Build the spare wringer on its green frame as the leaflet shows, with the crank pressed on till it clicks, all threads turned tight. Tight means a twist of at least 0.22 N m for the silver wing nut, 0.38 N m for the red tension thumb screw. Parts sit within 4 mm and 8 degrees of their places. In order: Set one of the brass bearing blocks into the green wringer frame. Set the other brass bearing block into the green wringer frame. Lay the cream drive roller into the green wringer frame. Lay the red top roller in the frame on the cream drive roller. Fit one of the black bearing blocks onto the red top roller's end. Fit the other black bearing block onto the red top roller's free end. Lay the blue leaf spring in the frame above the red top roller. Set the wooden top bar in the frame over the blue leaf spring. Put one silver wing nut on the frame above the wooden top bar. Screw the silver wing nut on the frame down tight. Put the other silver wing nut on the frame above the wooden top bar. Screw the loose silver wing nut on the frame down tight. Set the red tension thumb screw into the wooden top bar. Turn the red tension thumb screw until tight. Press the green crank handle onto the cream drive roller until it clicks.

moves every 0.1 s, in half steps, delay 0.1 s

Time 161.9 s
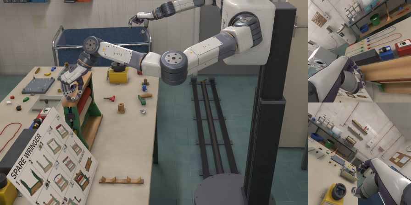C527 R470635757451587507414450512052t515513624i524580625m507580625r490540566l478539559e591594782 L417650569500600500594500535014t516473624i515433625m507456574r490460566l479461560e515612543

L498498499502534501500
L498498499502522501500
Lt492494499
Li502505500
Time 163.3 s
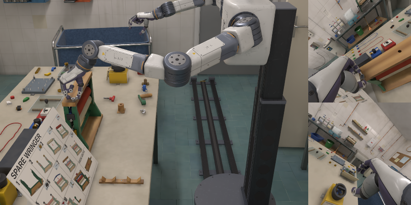C527 R470635757451587507414450512052t515513624i524580625m507580625r490540566l478539559e592594782 L417650569500600500600500502014t517474624i515433626m507456574r490460566l479461560e518612539

Lt488493497i502507498
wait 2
L499500502500522500500t487493498
L499500502500538500500
L499500502500532500500
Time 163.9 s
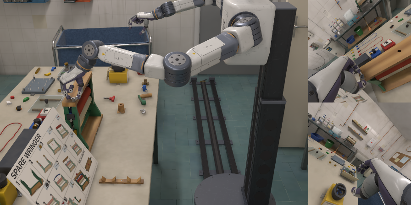C527 R470635757451587507414450512052t515513624i524580625m507580625r490540566l478539559e591594782 L417650569500600500600500498014t517474624i515433625m507456574r490460566l479461560e518612539

Lt487493497
L499500502t486493497i503507499
hold
Li503508499
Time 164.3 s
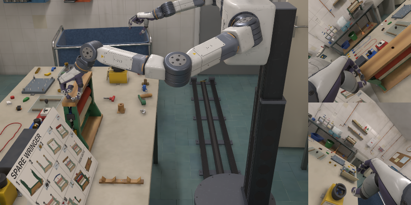C527 R470635757451587507414450512052t515513624i524580625m507580625r490540566l478539559e591594782 L417650569500600500599500485014t517474625i515433626m507456574r490460566l479461560e518612539

hold
Lt485492496i503508498
L499500502500498500500t485495497i503505499
L499500502500488500500t485496497
L499498502500478500500i503504499
L500496500500470500500t486496497
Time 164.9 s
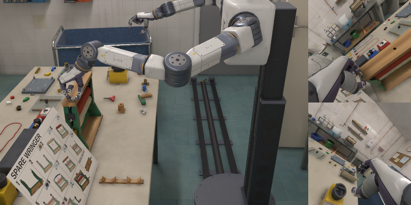C527 R470635757451587507414450512052t515513624i524580625m507580625r490540566l478539559e592594782 L417650569500600500599500490014t516474624i515433626m507456574r490460566l479461560e518612539

L500484500500466500500
L500466500500464500500t489497498i501503499
L500454500500466500500t492497498i501502499
L501460498500474500500t498498499i500501499
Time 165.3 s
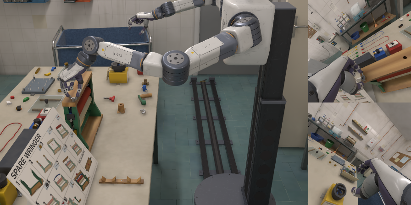C527 R470636757451587507414450512052t515513624i524580625m507580625r490540566l478539559e592594782 L416646569500600500598500518011t504473623i517435625m507456574r490460566l479461560e517611540

L501478498498484499500t509503502i498496501
L500492500498492499500t511504502
L500500500i498497501
hold
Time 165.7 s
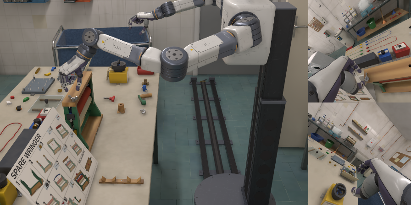C527 R470636757451587507414450512052t515513624i524580625m507580625r490540566l478539559e591594782 L416642569500600500596500528015t513475624i515432625m507456574r490460566l479461560e515608542

L501500498
hold
B500501494
B500504484
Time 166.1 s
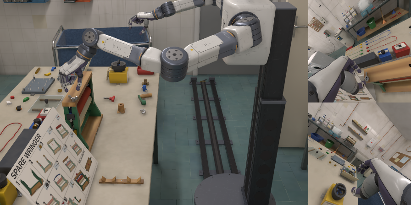C527 R470635757451587507414450512052t515513624i524580625m507580625r490540566l478539559e591594782 L417642569500600500596500528016t514475624i515431626m507456574r490460566l479461560e515608542

B500507472
B499509460
B499511450
B499514442
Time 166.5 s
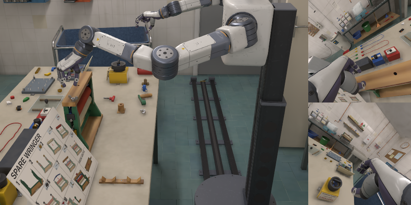C527 R482635767452587512416450520052t515513624i524580625m507580625r490540566l478539559e603594780 L411642584501600500598499519016t514475624i515431626m507456574r490460566l479461560e508608547

B498516434
B497517428
B496518423
B495519421
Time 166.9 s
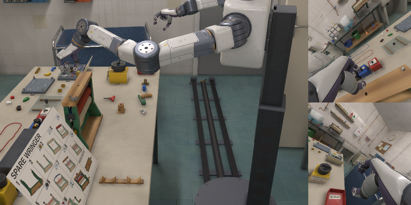C527 R506636780454587520420450534052t515513624i524580625m507580625r490540566l478539559e630594772 L404642613501600500600499502016t514475624i515431626m507456574r490460566l479461560e492608561

B494518421
B493517424
B492516425
B491515430
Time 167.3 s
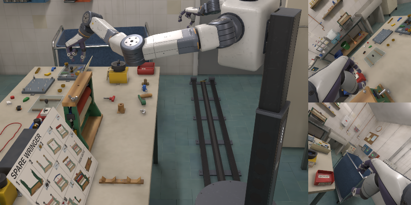C527 R548636792461587531432450554052t515513624i524580625m507580625r490540566l478539559e662594755 L406642658500600499597499475016t514475624i515431626m507456574r490460566l479461560e479608582

B492512438
B493510447
B494508456
B495506466
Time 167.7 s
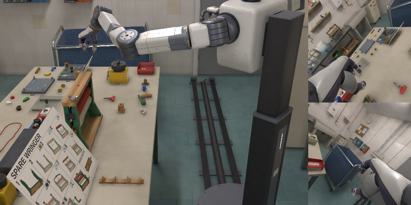C527 R580635794467587537443450565052t515513624i524580625m507580625r490540566l478539559e686594735 L416642687500600499591500459016t514475624i515431626m507456574r490460566l479461560e473608601

B496504477
B498502488
hold
hold
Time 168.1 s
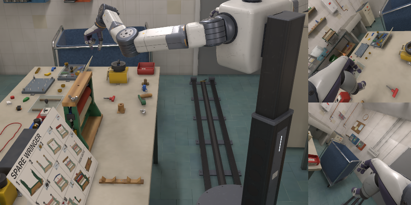C527 R591635793469587539447450569052t515513624i524580625m507580625r490540566l478539559e694594726 L421642696500600499588500453016t514475624i515431626m507456574r490460566l479461560e472608608

hold
hold
hold
L515516488505504496500t500503501i500497500
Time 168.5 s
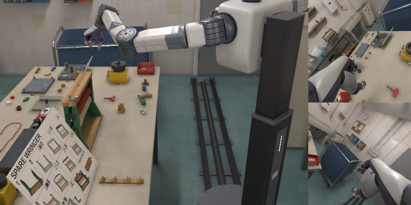C527 R590636793470587539447450569052t515513624i524580625m507580625r490540566l478539559e694594727 L420642696500600500588500453016t514475624i515431626m507456574r490460566l479461560e472608608

L530536473509510491500t500514501i500486500
L543558457515516485500t501514500i500486500
L555568447517522480500
L563576440518524478500
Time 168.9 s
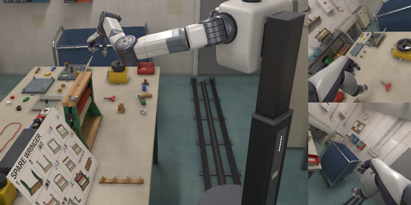C527 R590636794469587539447450569052t515513624i524580625m507580625r490540566l478539559e694594727 L427651690508599507584497446035t515487625i515418626m507456574r490460566l479461560e472614598

L564576441520524479500t500501500
L564578441520524479500
L564578438519524476500e520518405
L562578438519524476500e520508414
